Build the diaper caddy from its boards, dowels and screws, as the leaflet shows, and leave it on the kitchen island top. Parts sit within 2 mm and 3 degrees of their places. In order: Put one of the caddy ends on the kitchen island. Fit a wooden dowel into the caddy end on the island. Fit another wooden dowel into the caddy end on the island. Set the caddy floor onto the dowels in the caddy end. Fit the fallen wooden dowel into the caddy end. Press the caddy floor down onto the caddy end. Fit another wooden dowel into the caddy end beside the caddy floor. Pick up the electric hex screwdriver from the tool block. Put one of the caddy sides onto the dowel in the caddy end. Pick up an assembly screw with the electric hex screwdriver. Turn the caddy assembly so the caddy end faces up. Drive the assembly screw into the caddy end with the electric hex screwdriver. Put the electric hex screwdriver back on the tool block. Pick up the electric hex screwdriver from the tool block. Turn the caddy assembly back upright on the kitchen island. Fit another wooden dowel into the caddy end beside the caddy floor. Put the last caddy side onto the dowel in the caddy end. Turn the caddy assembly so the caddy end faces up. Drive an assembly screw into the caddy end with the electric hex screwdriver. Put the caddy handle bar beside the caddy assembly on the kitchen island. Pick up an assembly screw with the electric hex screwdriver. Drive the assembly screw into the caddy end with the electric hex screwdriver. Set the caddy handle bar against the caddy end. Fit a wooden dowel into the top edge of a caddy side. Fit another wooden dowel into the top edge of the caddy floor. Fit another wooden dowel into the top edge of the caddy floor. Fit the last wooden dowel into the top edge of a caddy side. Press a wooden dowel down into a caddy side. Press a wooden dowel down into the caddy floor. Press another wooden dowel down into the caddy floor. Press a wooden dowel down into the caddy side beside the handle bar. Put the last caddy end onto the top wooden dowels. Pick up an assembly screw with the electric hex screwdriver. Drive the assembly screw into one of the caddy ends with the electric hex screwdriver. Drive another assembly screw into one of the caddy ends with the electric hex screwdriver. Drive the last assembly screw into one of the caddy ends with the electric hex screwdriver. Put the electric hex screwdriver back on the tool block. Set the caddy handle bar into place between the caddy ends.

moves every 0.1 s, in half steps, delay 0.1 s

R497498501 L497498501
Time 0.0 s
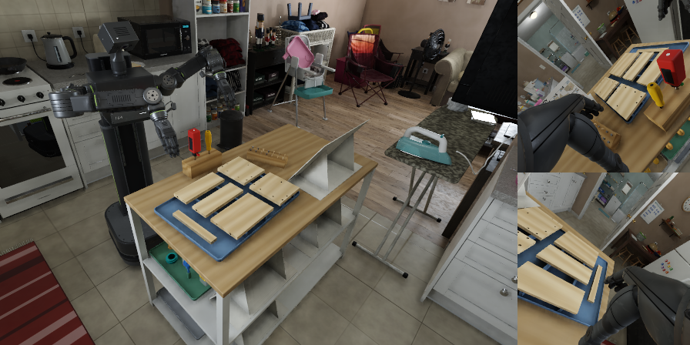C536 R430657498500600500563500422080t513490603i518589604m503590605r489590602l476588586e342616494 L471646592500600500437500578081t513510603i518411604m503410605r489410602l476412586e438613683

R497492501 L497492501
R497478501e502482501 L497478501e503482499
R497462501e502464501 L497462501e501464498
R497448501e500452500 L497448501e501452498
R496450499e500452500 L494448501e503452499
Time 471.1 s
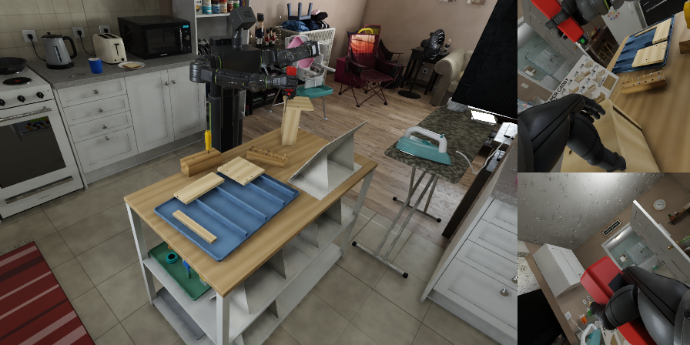C536 R553610595594502534532467411000t521530601i515548596m505536589r491538596l476550592e433616621 L552649649500600499470501595070t513502604i518420605m504419605r489419602l476418589e591603733

R385510428492534502500
R384508429494534501500
R384508429496534499500
R385510428496536499500
R385512428497536498500e438504516
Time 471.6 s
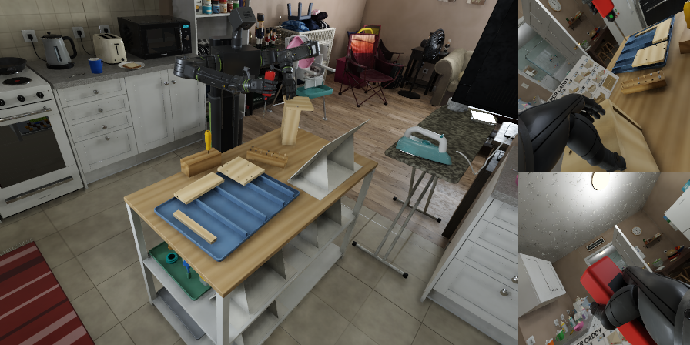C536 R528613578600502509509463407000t521529601i515548596m505536589r491538596l476550592e415614624 L552649649500600499470501595070t513502604i518420605m504419605r489419602l476418589e591603733

R386514426499538494500e439508518
R388518427500538493500e448516515
R388522427501538491500e454520514
R390528427502538490500e462522513
R390534427504538488500e469526510
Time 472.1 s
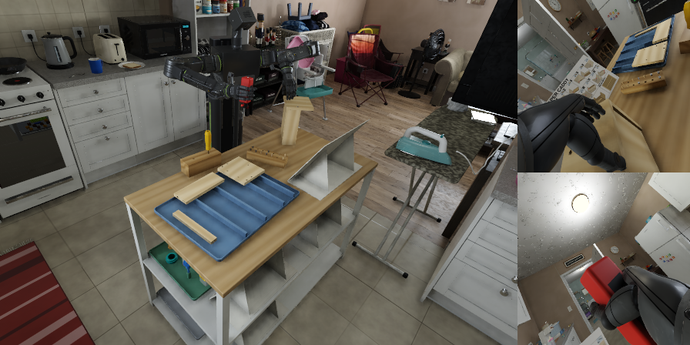C536 R504617561598497481481464409000t521529601i515548596m505536589r491538596l476550592e403617627 L552649649500600499470501595070t513502604i518420605m504419605r489419602l476418589e591603732

R394544429505538486500e478526507
R396550433506538487500e485522504
R398560437506538487500
R400564441507538490500
R400572448508538491500
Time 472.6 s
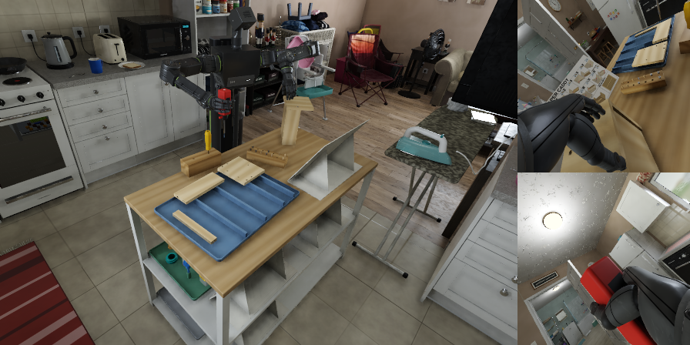C536 R481628545589489455454471416000t521529601i515548596m505536589r491538596l476550592e398623629 L552649649500600499470501595070t513502604i518420605m504419605r489419602l476418589e591603732

R399576457509538494500
R397580465508538498500
R396578474509536501500
R407566484509530504500
R421552491508524506500
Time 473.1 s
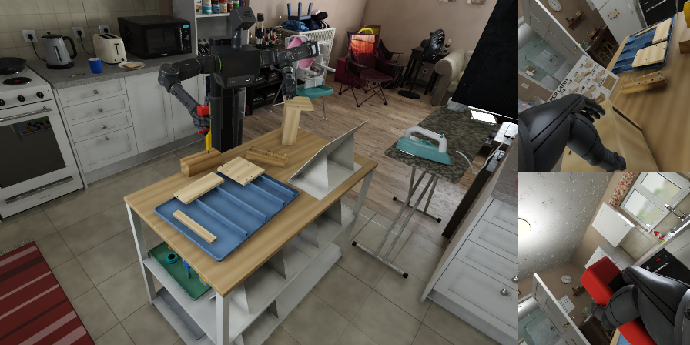C536 R458645536574490433433477429000t521529601i515548596m505536589r491538596l476550592e394628631 L552649649500600499470501595070t513502604i518420605m504419605r489419602l476418589e591603732

R441536498505518506500
R458522500504512505500
R479510502
R491502503502504501500
R498498503502502501500
